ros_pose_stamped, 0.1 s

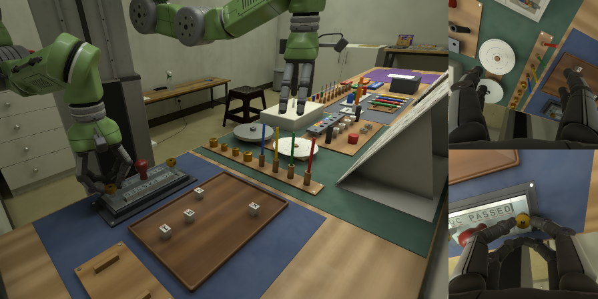R 348 -75 862, 0 -1 -100, 4 -100 1, 18, tips 18 -17 146, 18 17 146, -18 5 141, -18 -5 141. L 466 364 996, 0 0 -100, 57 -82 0, 126, tips 18 74 147, 18 -74 147, -18 -74 147, -18 74 147. Base. Camera 883 -100 1172, -76 46 -45, 53 85 -3
right_pose: {position: {x: 0.3480, y: -0.0747, z: 0.8620}, orientation: {x: 1.000, y: 0.020, z: -0.001, w: 0.004}}
right_gripper: {position: 0.0177}
right_thumb: {thumb_x: 0.0181, thumb_y: -0.0169, thumb_z: 0.1461}
right_index: {index_x: 0.0184, index_y: 0.0168, index_z: 0.1460}
right_middle: {middle_x: -0.0184, middle_y: 0.0053, middle_z: 0.1413}
right_ring: {ring_x: -0.0184, ring_y: -0.0049, ring_z: 0.1414}
left_pose: {position: {x: 0.4656, y: 0.3641, z: 0.9957}, orientation: {x: -0.954, y: -0.301, z: 0.000, w: 0.001}}
left_gripper: {position: 0.1261}
left_thumb: {thumb_x: 0.0184, thumb_y: 0.0740, thumb_z: 0.1466}
left_index: {index_x: 0.0184, index_y: -0.0741, index_z: 0.1465}
left_middle: {middle_x: -0.0184, middle_y: -0.0741, middle_z: 0.1465}
left_ring: {ring_x: -0.0184, ring_y: 0.0741, ring_z: 0.1465}
base: {forward: 0.0000, left: 0.0000, turn_left: 0.000}

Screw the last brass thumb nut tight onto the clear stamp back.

right_pose: {position: {x: 0.3503, y: -0.0656, z: 0.8625}, orientation: {x: 0.970, y: -0.242, z: -0.001, w: 0.001}}
right_gripper: {position: 0.0031}
right_thumb: {thumb_x: 0.0182, thumb_y: 0.0061, thumb_z: 0.1351}
right_index: {index_x: 0.0184, index_y: -0.0142, index_z: 0.1305}
right_middle: {middle_x: -0.0184, middle_y: -0.0122, middle_z: 0.1317}
right_ring: {ring_x: -0.0184, ring_y: 0.0126, ring_z: 0.1318}
left_pose: {position: {x: 0.4657, y: 0.3640, z: 0.9956}, orientation: {x: -0.954, y: -0.301, z: 0.000, w: 0.001}}
base: {forward: 0.0000, left: 0.0001, turn_left: 0.000}
